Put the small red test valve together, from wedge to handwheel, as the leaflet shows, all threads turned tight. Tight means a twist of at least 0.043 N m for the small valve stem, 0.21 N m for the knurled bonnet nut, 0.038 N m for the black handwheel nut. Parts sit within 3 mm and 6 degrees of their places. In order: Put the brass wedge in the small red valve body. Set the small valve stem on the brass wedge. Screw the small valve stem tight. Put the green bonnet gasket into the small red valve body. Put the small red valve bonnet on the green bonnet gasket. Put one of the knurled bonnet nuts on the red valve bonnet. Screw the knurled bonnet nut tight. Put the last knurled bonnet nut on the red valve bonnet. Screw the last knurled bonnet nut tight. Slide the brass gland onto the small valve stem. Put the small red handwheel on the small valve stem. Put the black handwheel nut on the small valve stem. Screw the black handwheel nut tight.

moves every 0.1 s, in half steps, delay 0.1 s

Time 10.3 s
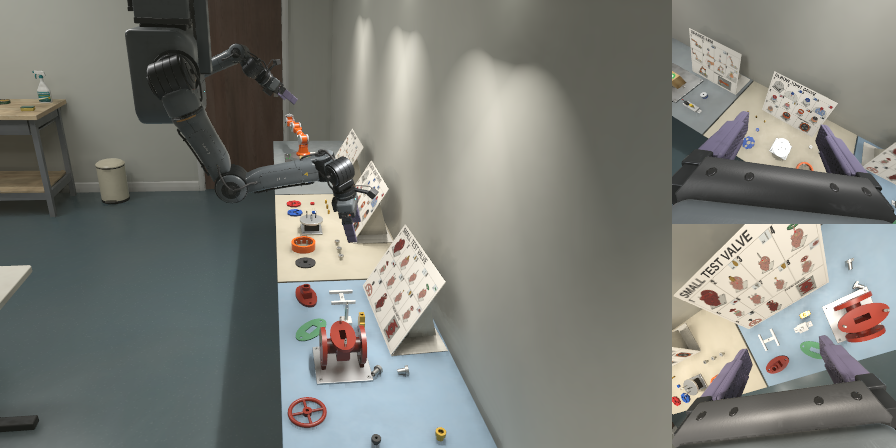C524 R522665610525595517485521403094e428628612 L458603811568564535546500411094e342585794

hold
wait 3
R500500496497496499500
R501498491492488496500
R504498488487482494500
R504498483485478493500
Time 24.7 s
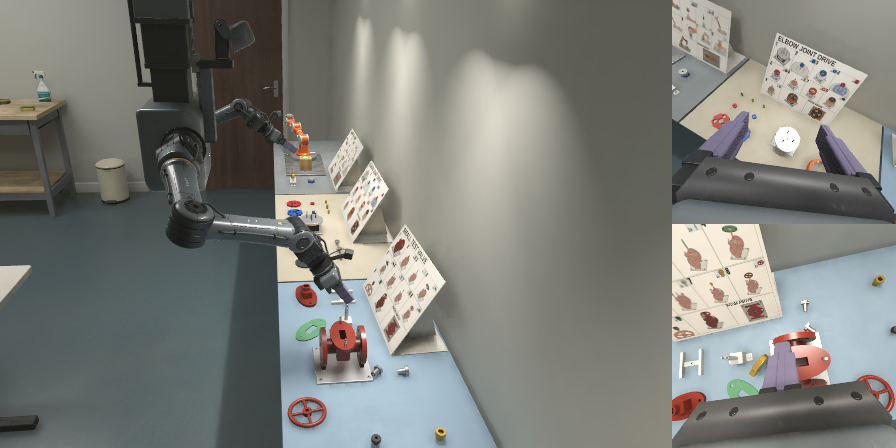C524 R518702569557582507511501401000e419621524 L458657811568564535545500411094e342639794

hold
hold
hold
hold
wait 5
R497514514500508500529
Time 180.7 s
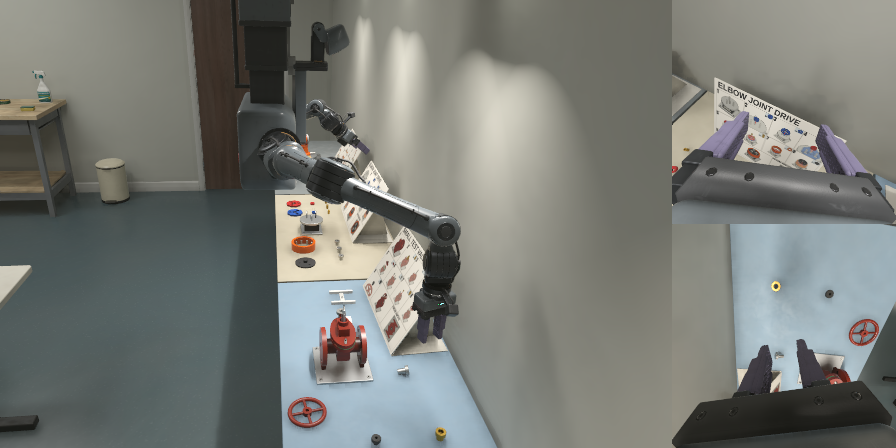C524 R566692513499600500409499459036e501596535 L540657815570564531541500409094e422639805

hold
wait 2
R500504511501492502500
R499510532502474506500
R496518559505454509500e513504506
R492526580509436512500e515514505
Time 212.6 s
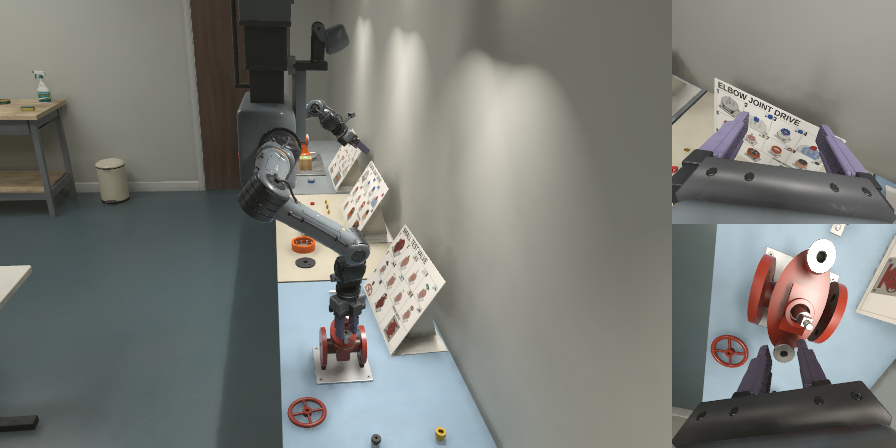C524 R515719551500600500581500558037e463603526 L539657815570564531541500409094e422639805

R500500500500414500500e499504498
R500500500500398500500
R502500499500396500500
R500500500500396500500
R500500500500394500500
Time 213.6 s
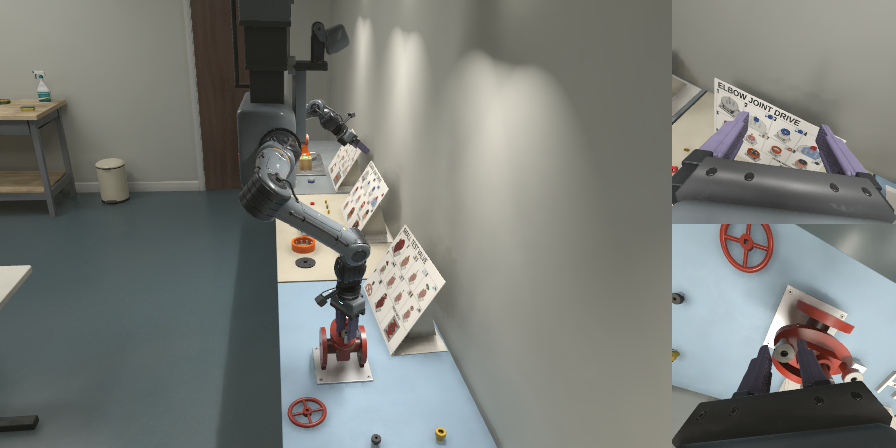C524 R515719551500600500427500569037e463603526 L540657815570564531541500409094e422639805

R499500498500394500500
R500500500500396500500
R500500500500396500500
R500500500500394500500
R500500500500394500500
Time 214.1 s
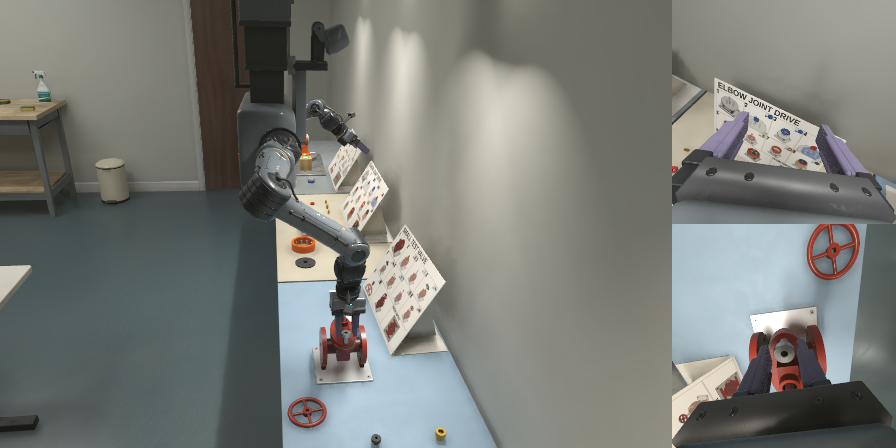C524 R515719550500600500403500474037e463602526 L540657815570564531541500409094e422639805

R501500502500396500500
R500500500500396500500e497502499
R500500500502394499500
R500500500502394499500
R500500500500396500500
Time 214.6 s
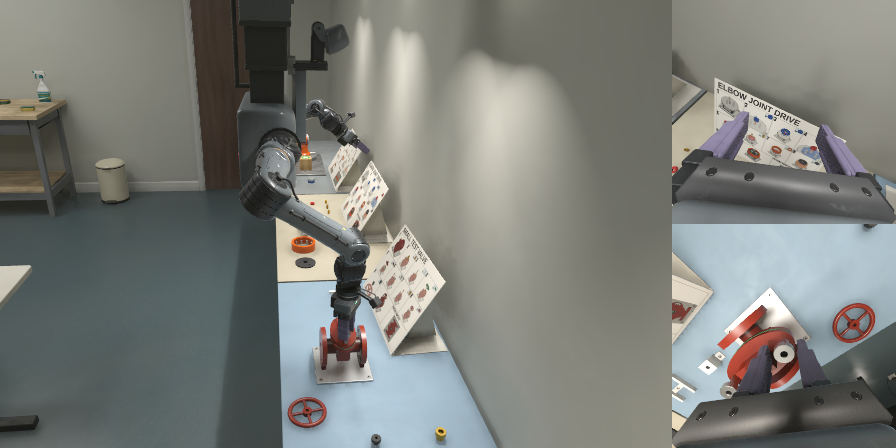C524 R515719551500600500471500404037e463602526 L539657815570564531541500409094e422639805

R500500500500396500500
R500500500500394500500
R500500500500394500500e497502499
R500500500500394500500
R500500500500402500500
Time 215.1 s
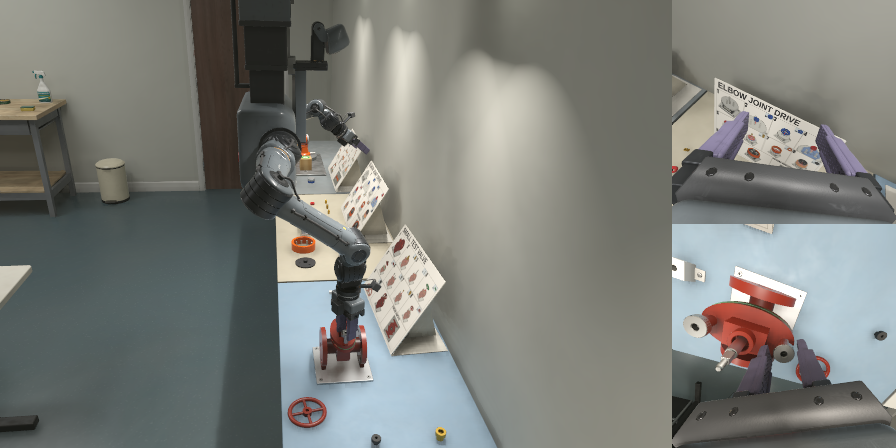C524 R515719551500600500566500425037e464602526 L540658815570564531541500409094e422639805

R500500500500440500500
hold
R500500500500498500500
R499500498500500500463
hold
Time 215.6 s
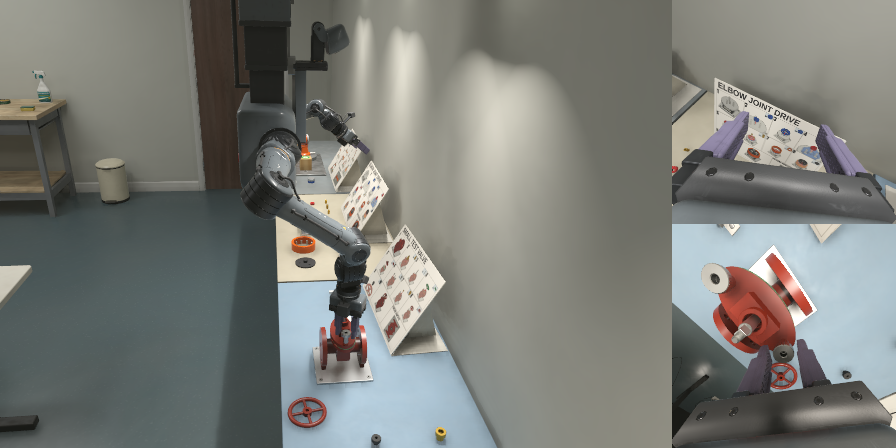C524 R515719551500600500593500463037e464602526 L539657815570564531541500409094e422639805

hold
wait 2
R500500500
hold
hold
R500500500500544500500
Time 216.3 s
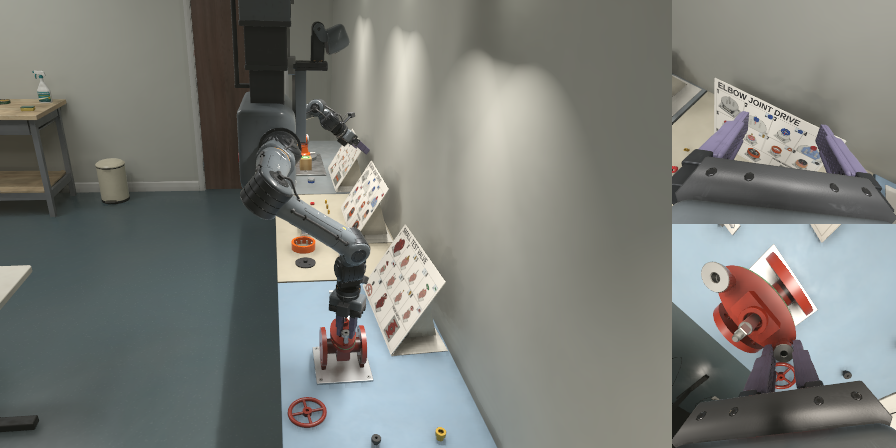C524 R515719550500600500593500463026e464602526 L539657815570564531541500409094e422639805

R500500500500590500500
R500500500500604500500
R500500500500606500500
R502500499500606500500e493506498
R502500499500604500500
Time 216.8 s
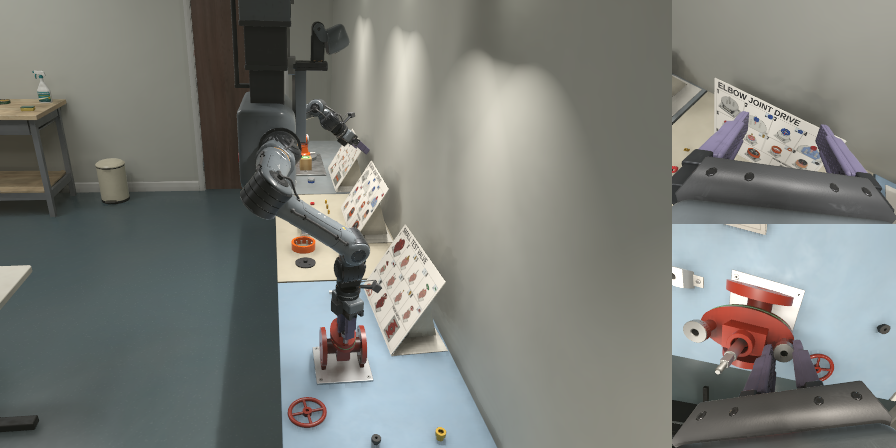C524 R515719550500600500543500410026e464601526 L539657815570564531541500409094e422639805

R502500499500604500500
R502500499500606500500
R502500499500606500500
R502500499500606500500
R502500499500606500500
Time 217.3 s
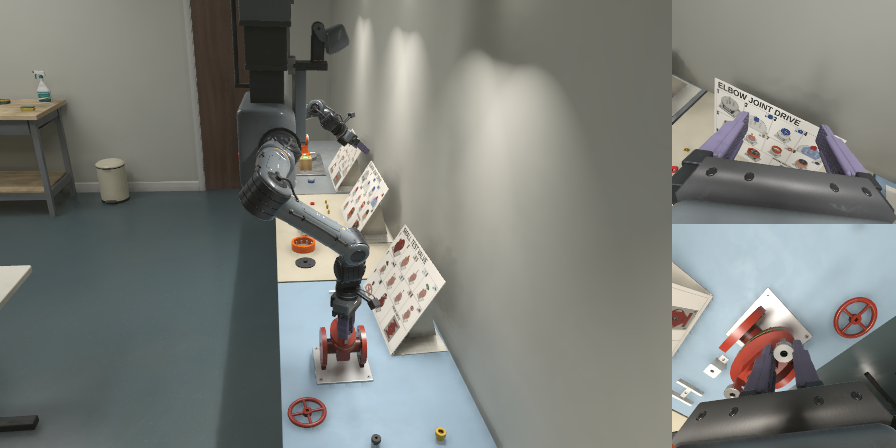C524 R515719551500600500446500416026e463602526 L539657815570564531541500409094e422639805

R502500499500606500500
R501500497500604500500e497508499
R501500497498604501500
R501500497498606501500
R501500497500606500500
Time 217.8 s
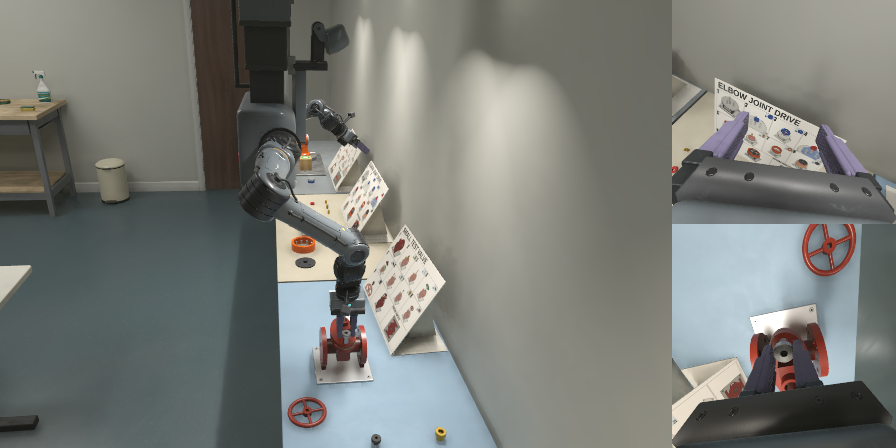C524 R515719551500600500400500501026e463603526 L539657816570564531541500409094e422639805

R499500498500606500500
R499500498500604500500
R499500498500604500500
R499500498500606500500e499508498
R499500498500606500500
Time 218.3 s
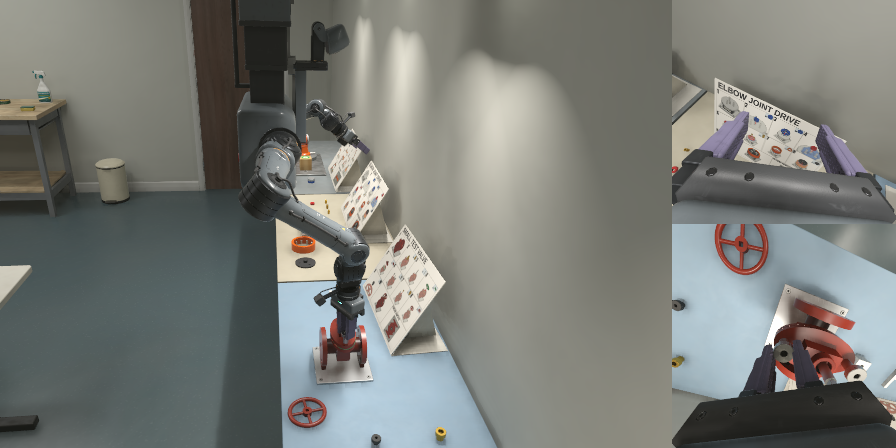C524 R515719551500600500448500585026e463603526 L540657815570564531541500409094e422639805

R499500498500606500500
R499500498501606502500
R500500500501604502500
R500500500500604500500
R500500500500598500510e495506498
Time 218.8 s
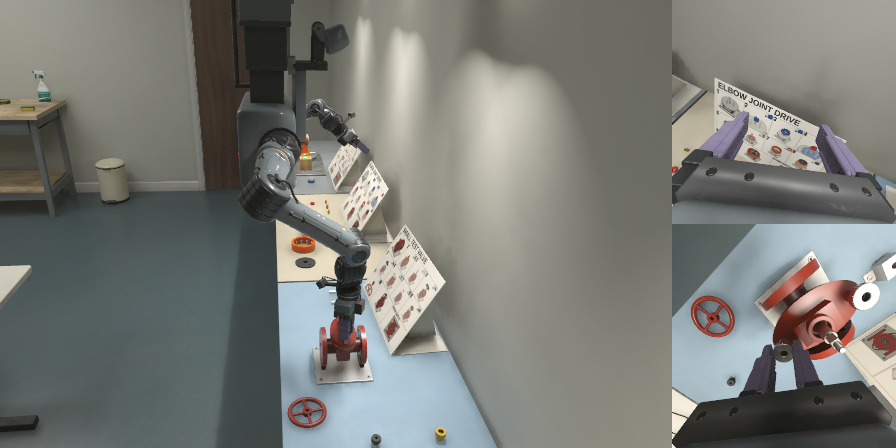C524 R515719550499600500546500589026e463604526 L540657815570564531541500409094e422639805

R500500500500560500500
R500500500500520500500
hold
hold
hold
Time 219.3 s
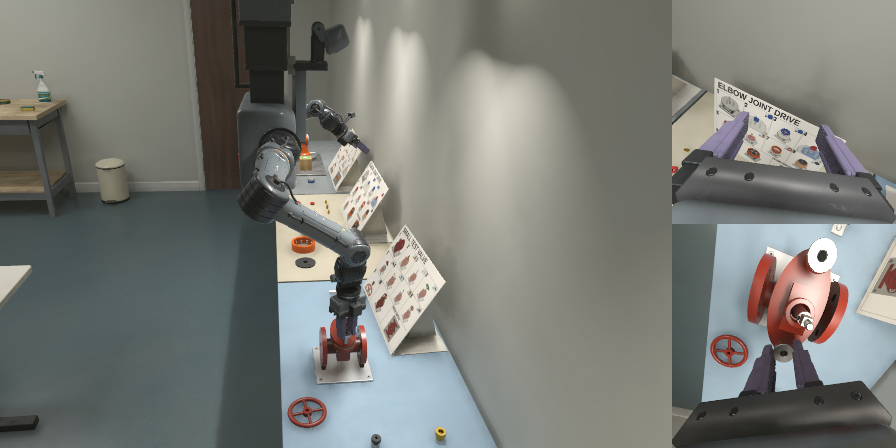C524 R515719550500600500581500558026e462604526 L540657815570564531541500409094e422639805

hold
hold
R500500500500492500500
R500500500500456500500
R500500500500416500500
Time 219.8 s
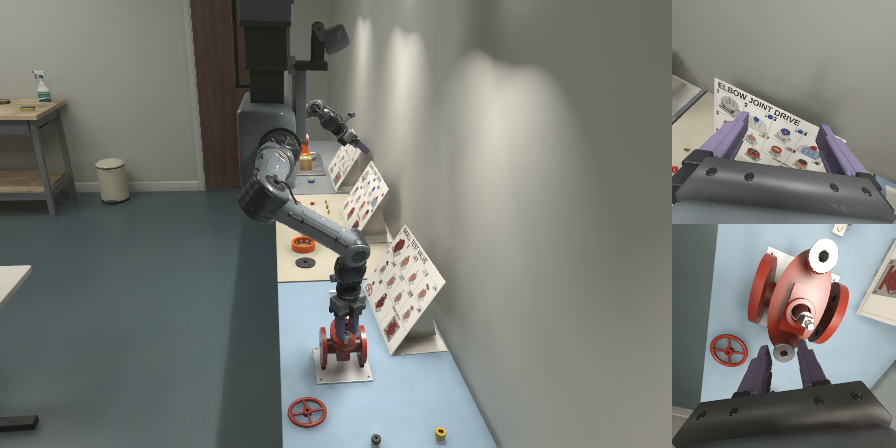C524 R515719550499600500580500561036e462604526 L539657815570564531541500409094e422639805

R500500500500398500500
R500500500500394500500
R500500500500394500500
R500500500500394500500
R500500500500394500500e495502498
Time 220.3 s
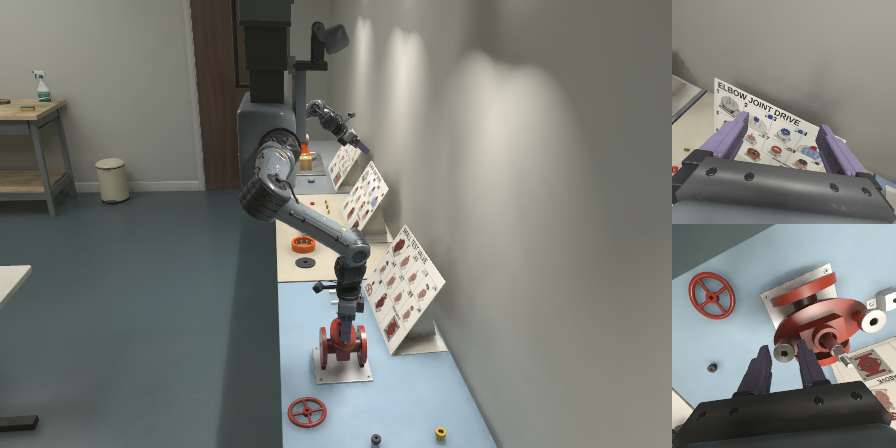C524 R515719550499600500499500600036e463603526 L540657815570564531541500409094e422639805

R500500500500394500500
R500500500500396500500
R500500500500396500500
R500500500500394500500
R500500500500394500500
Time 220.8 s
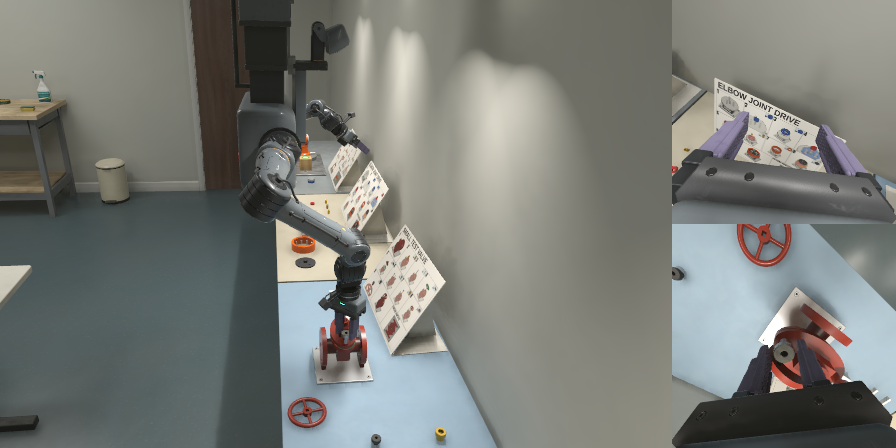C524 R515719550500600500415500552036e463603526 L540657815570564531541500409094e422639805

R500500500500394500500
R500500500500394500500
R500500500502394499500e493502498
R500500500502396499500
R500500500499396498500
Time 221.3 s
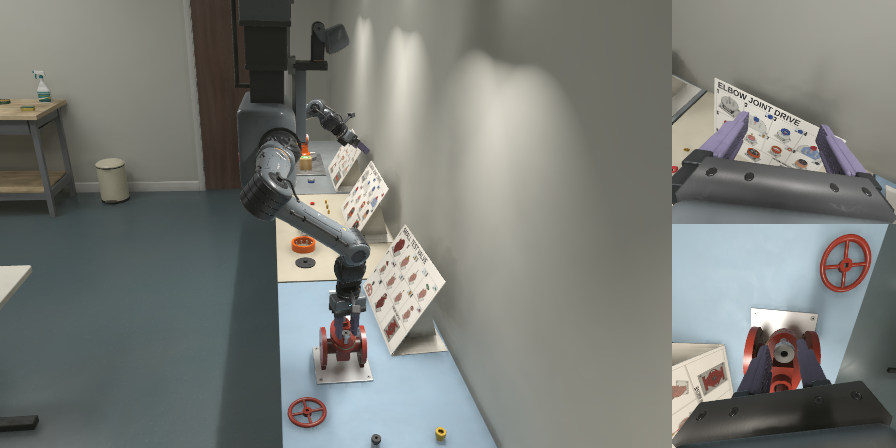C524 R515719550500600500411500454036e463603526 L540657815570564531541500409094e422639805

R500500500499394498500
R500500500500394500500
R500500500500394500500
R500500500500394500500
R500500500500396500500
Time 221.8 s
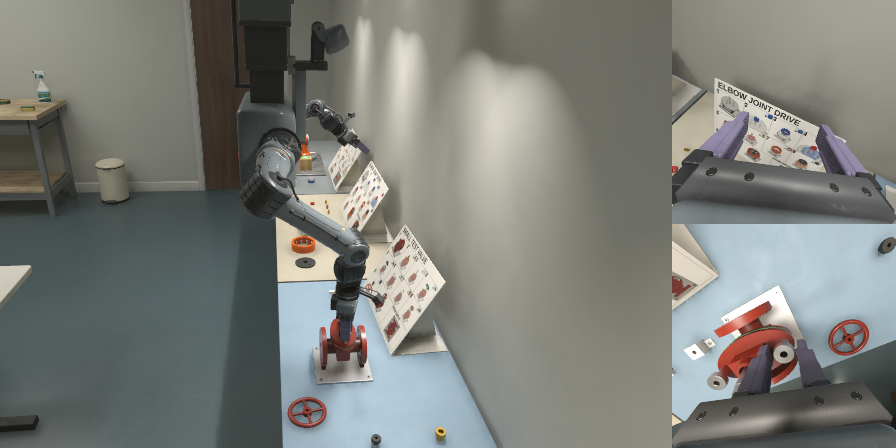C524 R515719550500600500493500400036e464602526 L540657815570564531541500409094e422639805

R500500500500394500500e497504499
R500500500500394500500
R500500500500396500500
R500500500500394500500
R500500500500394500500
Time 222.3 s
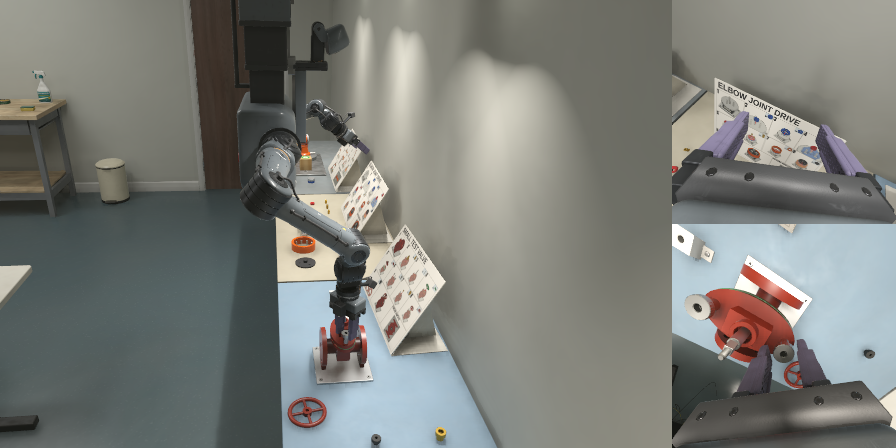C524 R515719550500600500581500441036e464602526 L539657815570564531541500409094e422639805

R500500500500402500500
R500500500500440500500
R500500500500480500500
hold
R500500500500500500463
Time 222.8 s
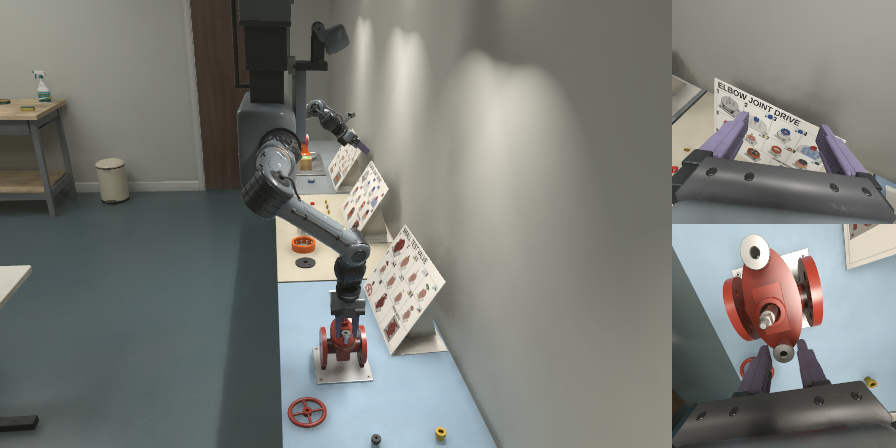C524 R515719550500600500600500506036e465601526 L540657815570564531541500409094e422639805

hold
hold
hold
hold
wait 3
R500500500500546500500
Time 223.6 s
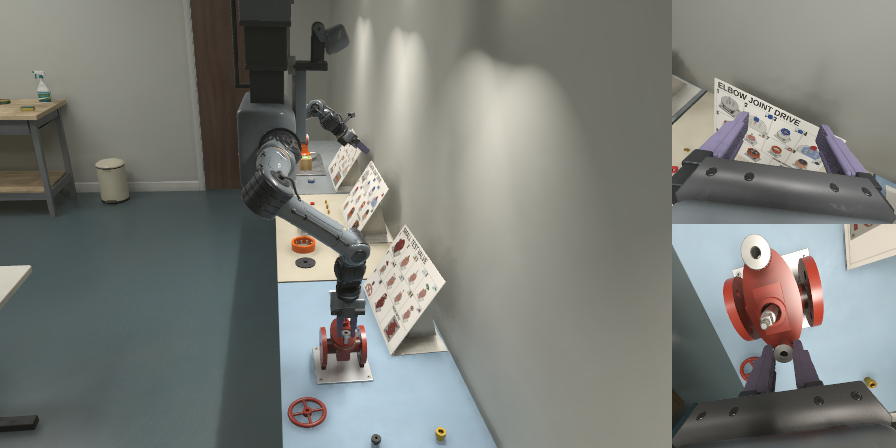C524 R515719551500600500600500506026e465601526 L539657815570564531541500409094e422639805

R500500500500592500500
R500500500500604500500e493508498
R500500500500604500500
R500500500500606500500
R500500500500606500500
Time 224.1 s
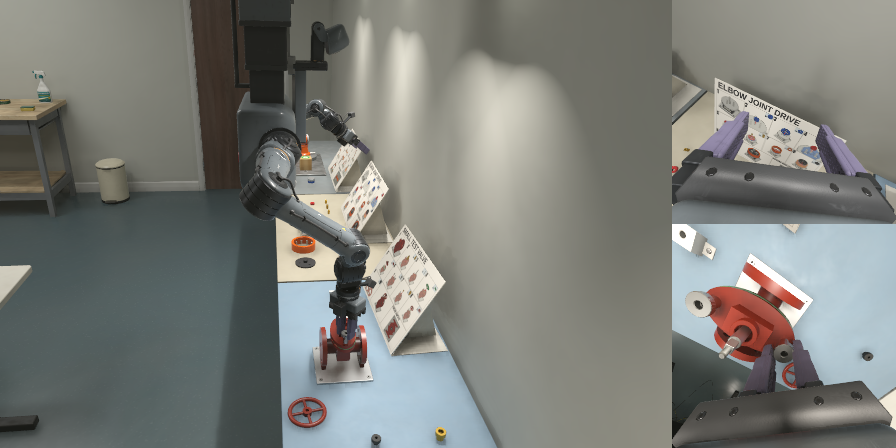C524 R515719551500600500570500429026e464602526 L539657815570564531541500409094e422639805

R500500500500604500500
R500500500500604500500
R500500500500606500500
R500500500500606500500
R500500500500604500500
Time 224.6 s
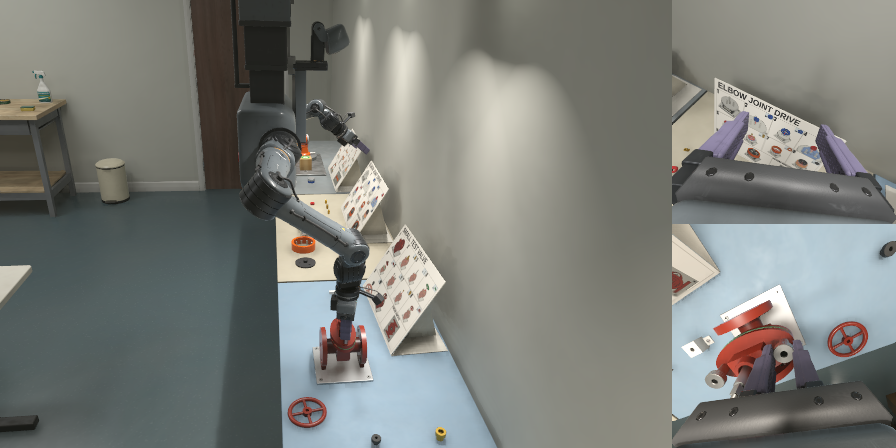C524 R515719551500600500476500403026e464602526 L539657815570564531541500409094e422639805

R500500500500604500500
R500500500500606500500e497506499
R500500500500606500500
R500500500500606500500
R500500500500606500500
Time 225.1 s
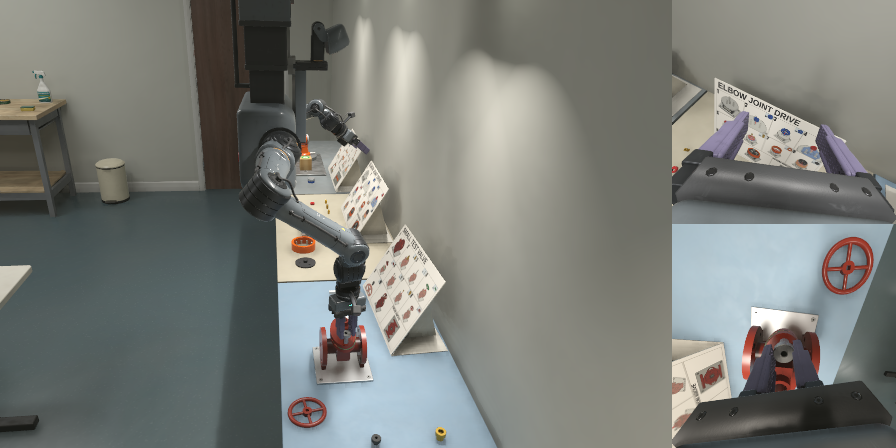C524 R515719551500600500405500469026e463603526 L539657815570564531541500409094e422639805

R500500500500604500500
R500500500500604500500
R500500500500606500500e497506499
R500500500500606500500
R500500500500606500500
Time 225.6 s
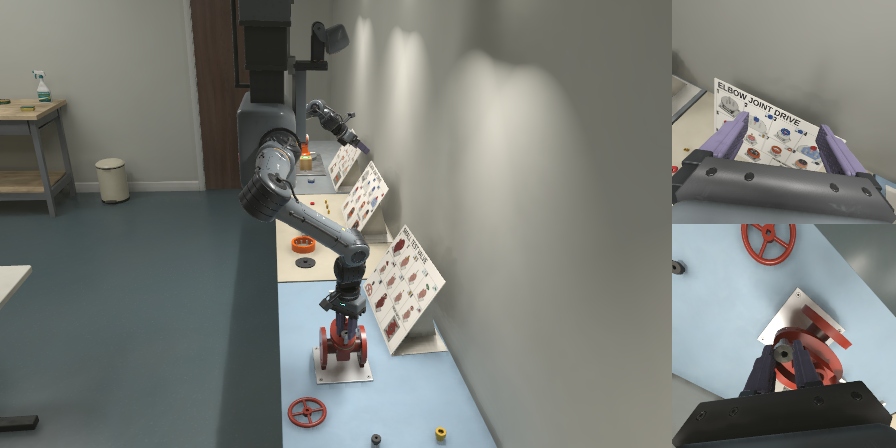C524 R515719551500600499424500565026e463603526 L539658815570564531541500409094e422639805

R500500500500606500500
R500500500500606500500
R500500500500606500500
R500500500500606500500e495506498
R500500500500600500500
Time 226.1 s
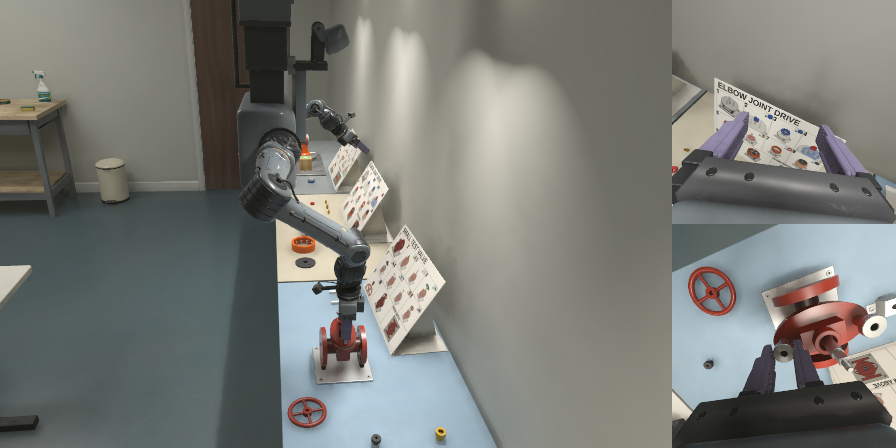C524 R515719551500600500514500599028e463603526 L540657815570564531541500409094e422639805

R500500500500562500500
hold
R500500500500504500500
hold
hold
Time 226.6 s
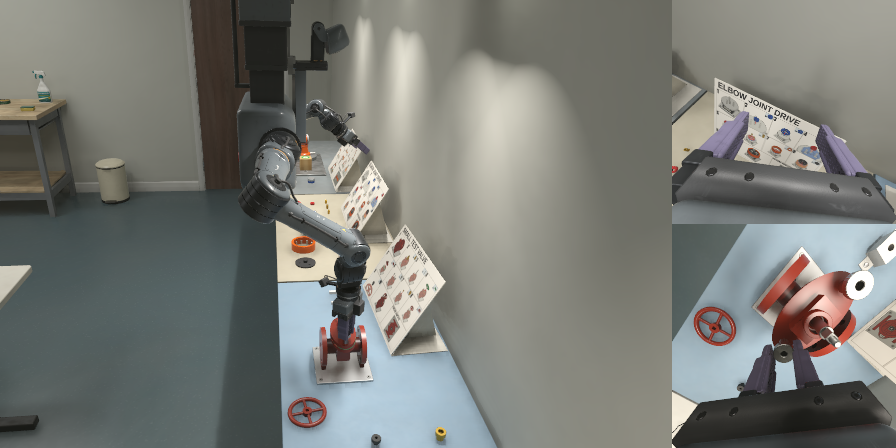C524 R515719551500600500549500587026e463604526 L539657815570564531541500409094e422639805

R500500500500502500510
hold
hold
hold
R500500500500494500500
R500500500500458500500
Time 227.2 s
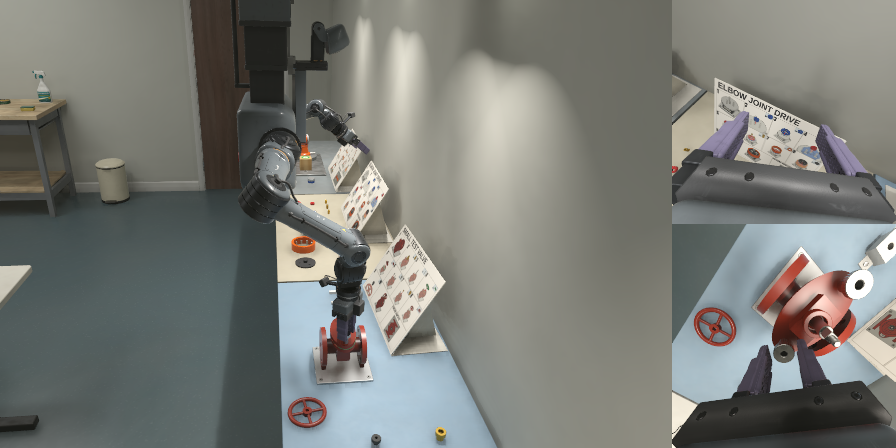C524 R515719551500600500549500587036e463604526 L539657815570564531541500409094e422639805

R500500500500422500500
R500500500500408500500
R500500500500406500500
R500500500500406500500
R500498500500412500500
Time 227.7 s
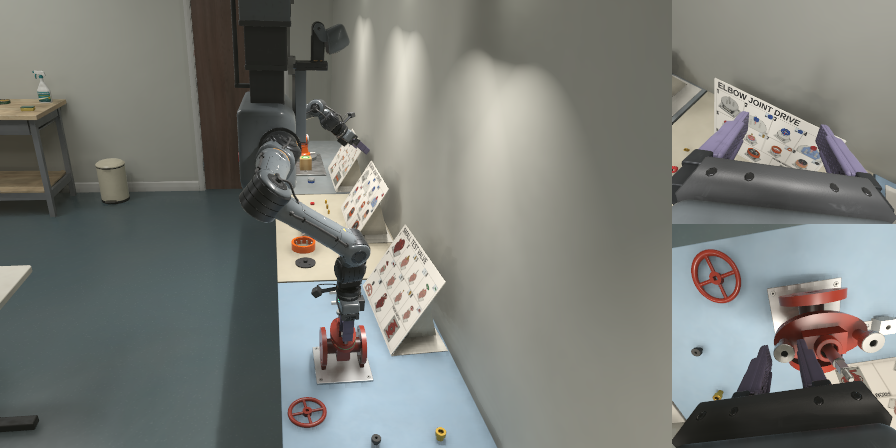C524 R515719550500600500476500597036e463603526 L540657815570564531541500409094e422639805

R500480500500446500500e485496499
R500456500499482498500e473492502
R500440500e467488502
R503436497498498501512
R519450482493490498500
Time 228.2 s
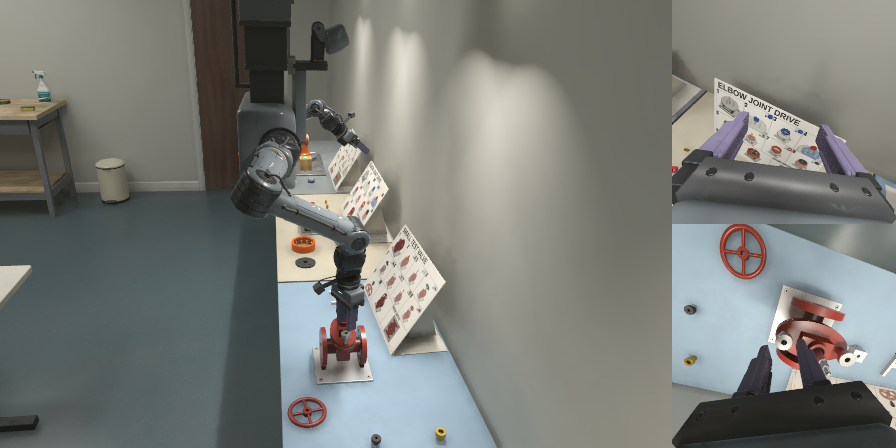C524 R515709550501600499445501583036e458601526 L539657815570564531541500409094e422639805

R534472470488480496500
R544498462482474496500
R547520459479470495500
R547528459479470495500
R544528458478472498500
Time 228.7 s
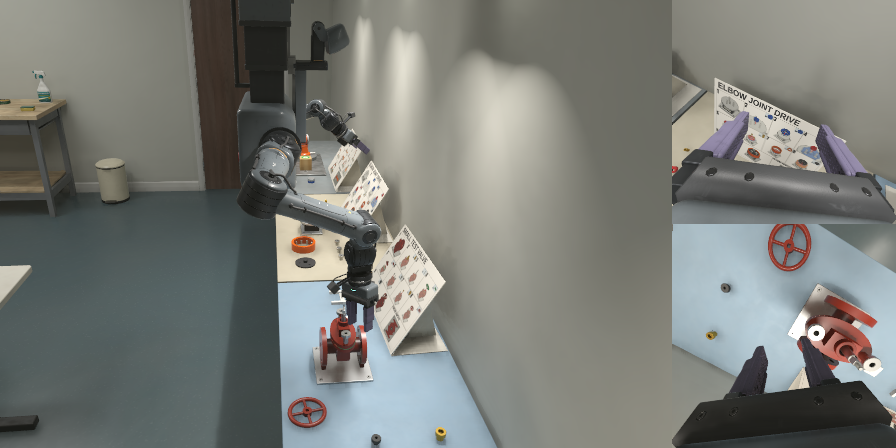C524 R526706541506599485428514568048e462602526 L540657815570564531541500409094e422639805

R547528459478472500500
R548528458478472500500
R547528459477472500500
R547528459477472500500
R547528459477472500500
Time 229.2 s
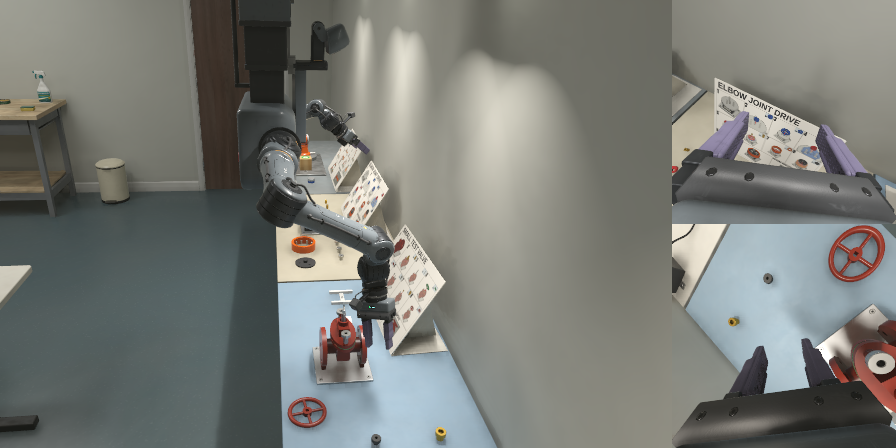C524 R539714529512594467413526541048e473607526 L539657815570564531541500409094e422639805

R546526457475472503500
R546526457476472505500
R547528459476474505500
R545526460474476505500
R545526460475474507500
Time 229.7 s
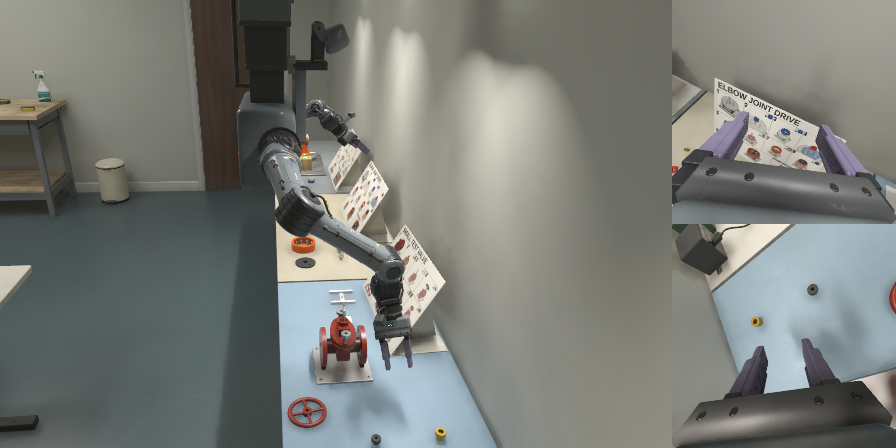C524 R552722518519585451404528511048e483614528 L539657815570564531541500409094e422639805

R547526459475476507500
R547526459473476508500
R547526461474476510500
R545526460472478511500
R545524460472480511500e546526526
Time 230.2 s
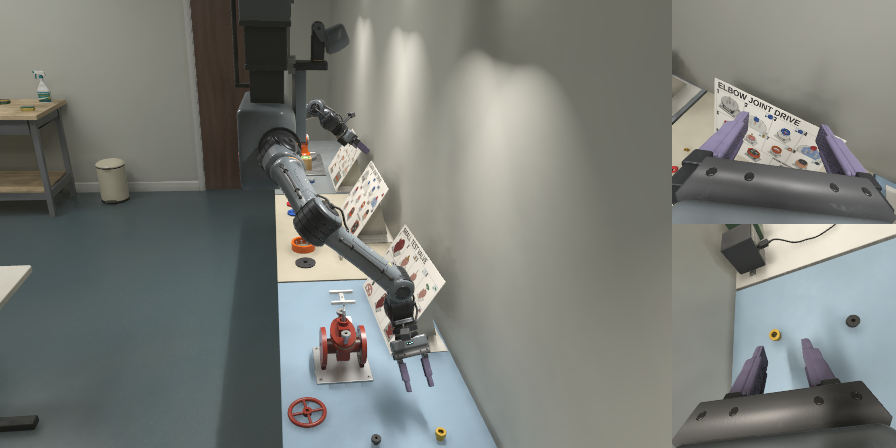C524 R564729506525573436403517482048e494622533 L539657815570564531541500409094e422639805

R545524462474480512500
R543520467476482511500
R531518474480486510500
R519512482487490505500
R513506489493494503500
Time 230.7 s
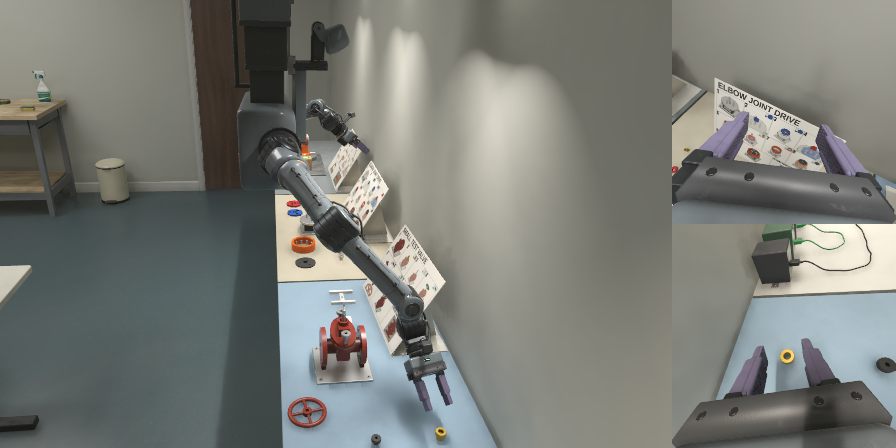C524 R575735497529560426406501465048e506630541 L540657815570564531541500409094e422639805

hold
hold
hold
hold
R504518492
R507534485502502499500
